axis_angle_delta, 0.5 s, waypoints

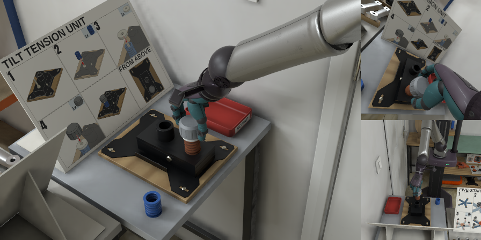R 604 -143 125, -1 1 -100, 97 -23 -1, 61, tips 16 9 124, 24 84 126, 7 84 125, -10 40 65, -22 40 59. Camera 52 450 819, 54 -55 -64, -74 -67 -6

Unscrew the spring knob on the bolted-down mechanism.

position: 0.1 -0.2 0.5; rotation: -0.01 -0.01 -1.00 56.1; gripper: 6.0; thumb: 0.0 0.0 0.0; index: 0.0 0.0 0.0; middle: 0.0 0.0 0.0; ring: 0.0 0.0 0.0; little: 0.1 -0.1 0.1
